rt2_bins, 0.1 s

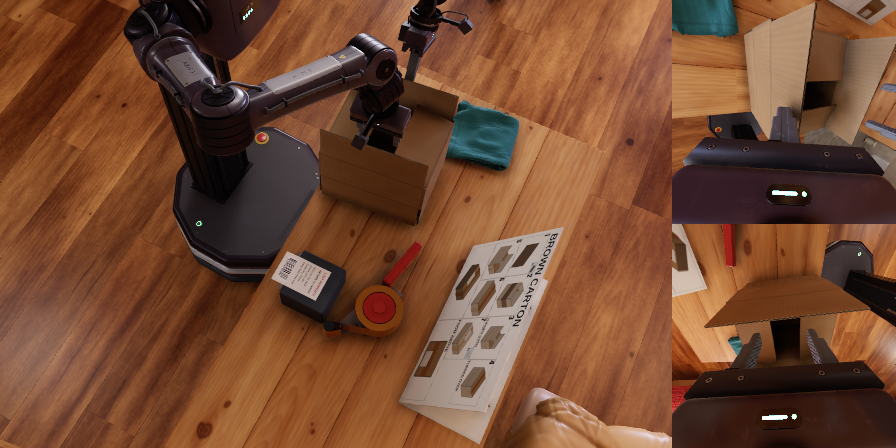R 474 -74 321, -4 16 -99, -99 -13 2, 66. L 449 115 282, 8 -48 -87, 10 -87 49, 0. Base. Camera 804 -821 1624, -21 36 -91, 86 51 0

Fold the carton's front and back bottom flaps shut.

0 127 134 127 127 128 129 69 128 128 128 127 128 128 253 128 128 128
